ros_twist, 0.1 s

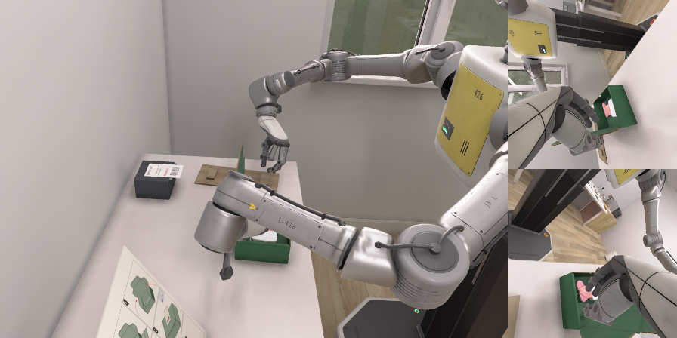R 588 -143 951, 26 26 -93, -65 76 3, 22, tips 15 32 134, 26 70 136, 7 70 135, -11 44 71. L 667 183 971, 34 -66 -67, 89 46 0, 22, tips 15 -32 134, 25 -70 135, 6 -69 135, -11 -71 132. Base. Camera 658 918 1598, -2 -85 -53, -100 -1 6

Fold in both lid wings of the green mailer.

right_twist: {linear: {x: 0.067, y: -0.050, z: 0.027}, angular: {x: 0.38, y: -0.38, z: 0.44}}
right_gripper: {position: 0.022}
right_thumb: {thumb_x: 0.000, thumb_y: 0.000, thumb_z: 0.000}
right_index: {index_x: 0.000, index_y: 0.000, index_z: 0.000}
right_middle: {middle_x: 0.000, middle_y: 0.000, middle_z: 0.000}
right_ring: {ring_x: 0.000, ring_y: 0.000, ring_z: 0.000}
left_twist: {linear: {x: 0.000, y: 0.000, z: 0.000}, angular: {x: 0.00, y: 0.00, z: 0.00}}
left_gripper: {position: 0.022}
left_thumb: {thumb_x: 0.000, thumb_y: 0.000, thumb_z: 0.000}
left_index: {index_x: 0.000, index_y: 0.000, index_z: 0.000}
left_middle: {middle_x: 0.000, middle_y: 0.000, middle_z: 0.000}
left_ring: {ring_x: 0.000, ring_y: 0.000, ring_z: 0.000}
cmd_vel: {linear: {x: 0.000, y: 0.000}, angular: {z: 0.00}}
